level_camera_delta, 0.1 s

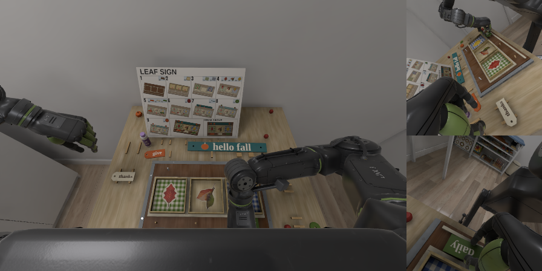R 137 564 39, 18 98 6, -2 7 -100, 10, tips 15 29 124, 15 64 125, 6 45 64, -10 43 56, -22 41 51. L -354 411 226, 0 100 -1, -100 0 1, 14, tips 15 -27 124, 15 -67 125, 7 -44 74, -10 -40 66, -21 -39 60. Base. Head 0 56. Camera 1407, 0 83 56, 100 0 0

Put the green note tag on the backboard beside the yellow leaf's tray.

R499502500501500495491t500506499i501494498r500500500l500500500 L500500500t500500500i500500500m500500499r500500500l500500500 B500500500 E501500
